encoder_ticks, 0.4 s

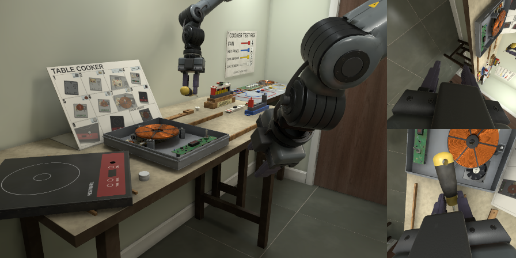R joints 45 69 -80 108 -50 -13 55, 372 -304 971, 10 27 -96, 89 -46 -4, 27. L joints 29 67 -67 87 -45 26 102, 360 313 949, 2 -71 -71, 2 -71 71, 48. Torso joints 630. Base. Camera 618 850 1195, -21 -93 -30, -98 22 2
2566,2830,1138,3281,1484,1899,2679,27,2382,2811,1281,3042,1541,2344,3203,48,630,0,0,2048

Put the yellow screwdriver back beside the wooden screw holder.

2546,2922,1155,3221,1500,1921,2640,0,2382,2811,1281,3042,1541,2344,3203,48,630,0,0,2048
